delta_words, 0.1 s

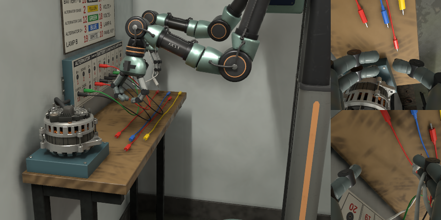R -78 378 1827, -6 99 -8, 77 0 -63, 83, tips 0 -47 146, 12 48 148, -12 58 149. L -113 360 1234, -13 98 -12, 86 5 -52, 17, tips 0 18 130, 12 -17 130, -12 -17 130. Base. Camera 501, 0 30 95, 100 -1 0

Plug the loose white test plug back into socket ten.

R down 11 tipaway 0 close 4t500500500i500500500m500492500 L right 0 close 1t500500499i500500500m500500500 B500500500
